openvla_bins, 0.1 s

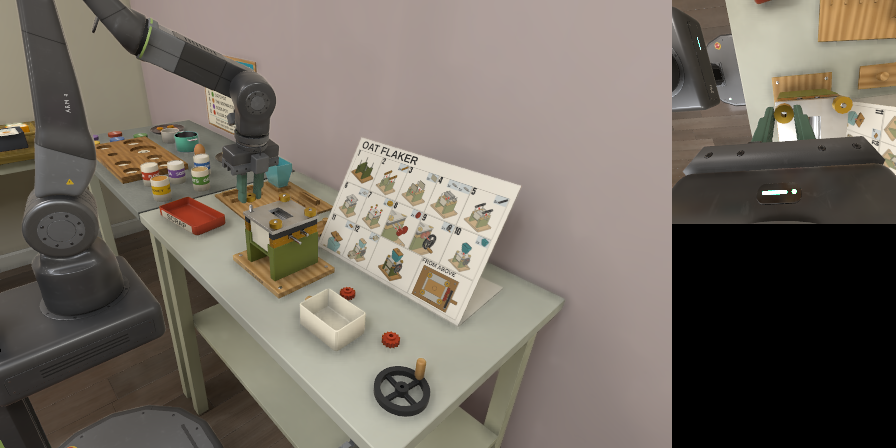R -192 -65 940, -14 81 57, 75 -28 59, 27. Base. Camera 1431, 2 -88 -47

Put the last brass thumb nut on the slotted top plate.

129 129 129 128 128 128 1 128 128 128
